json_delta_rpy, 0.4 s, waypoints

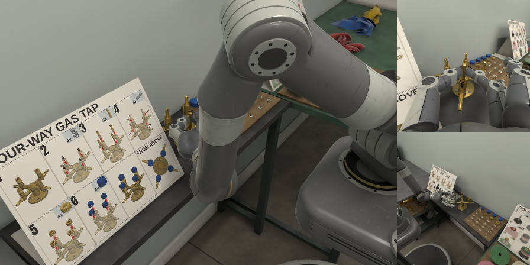R 536 32 135, 76 -64 -12, -65 -76 0, 4, tips 0 -15 175, 30 95 176, 0 12 177, -30 95 177. Base. Camera 8 666 727, 49 -62 -61, -79 -62 0

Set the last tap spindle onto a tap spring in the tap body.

{"arm": {"position": {"x": 0.3, "y": 0.5, "z": -7.9}, "rotation": {"roll": 0.0, "pitch": 0.0, "yaw": -0.1}, "grip": 0.00, "thumb": {"thumb_x": 0.0, "thumb_y": 11.4, "thumb_z": -4.9}, "index": {"index_x": 0.0, "index_y": 0.8, "index_z": 0.1}, "middle": {"middle_x": 0.0, "middle_y": -15.8, "middle_z": -7.2}, "ring": {"ring_x": 0.0, "ring_y": -0.1, "ring_z": 0.1}}, "base": {"forward": -0.1, "left": 0.0, "turn_left": 0.0}}
